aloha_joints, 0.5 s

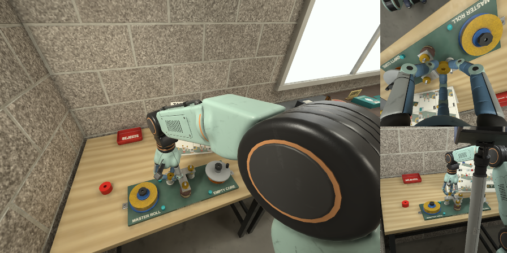R joints -32 19 90 -7 62 -12, 428 259 128, 0 -1 -100, 69 72 0, 23, tips 0 -19 146, 16 10 146, -18 9 146. Torso joints 185. Base. Camera 65 204 619, 81 -5 -58, -6 -100 0
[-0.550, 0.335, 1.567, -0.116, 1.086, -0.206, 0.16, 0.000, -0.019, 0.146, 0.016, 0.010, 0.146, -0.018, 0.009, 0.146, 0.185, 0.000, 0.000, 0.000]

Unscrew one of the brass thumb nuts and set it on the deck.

[-0.573, 0.262, 1.729, -0.124, 1.004, 0.859, 0.06, 0.000, -0.005, 0.139, -0.001, 0.000, 0.137, 0.000, -0.001, 0.137, 0.185, 0.000, 0.000, 0.000]
